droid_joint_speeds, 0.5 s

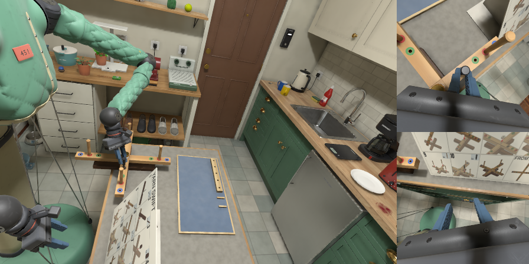R joints -49 37 22 141 -135 61 -9, 365 -416 136, 48 22 -85, 42 -91 0, 50. L joints 62 35 -107 131 -155 68 64, 467 -38 116, 33 -34 -88, -71 -70 0, 13. Torso joints 928. Camera 613 -803 872, 17 81 -57, 98 -6 21

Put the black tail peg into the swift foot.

[0.00, 0.00, 0.00, 0.00, 0.00, 0.00, 0.00, 0.54, -0.02, 0.00, -0.03, -0.03, -0.04, -0.03, 0.01, 1.00, -0.001]
